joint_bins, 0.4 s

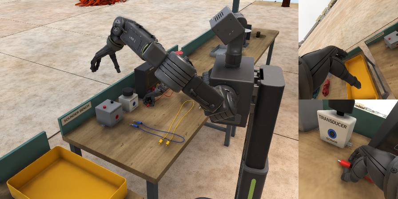R joints 20 45 -24 68 64 -36 16, 573 -385 0, 11 40 -91, 96 -27 0, 14, tips 14 21 90, 14 58 92, 6 37 63, -8 34 55, -18 33 50. L joints -29 138 56 93 108 -72 43, 528 211 536, 0 0 -100, -100 0 0, 81, tips 13 10 103, 18 -89 104, 3 -90 105, -11 -90 102, -24 -88 86. Torso joints 796. Base. Camera 44 1099 973, 28 -81 -50, -95 -31 -3

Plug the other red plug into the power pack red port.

128 128 128 128 128 128 128 35 128 130 128 128 125 128 128 128 128 128 128 128 128 128 128 128 128 128 128 128 128 128 255 128 128 128 128 128 128 128 128 128 128 128 128 128 128 128 128 128 128 128
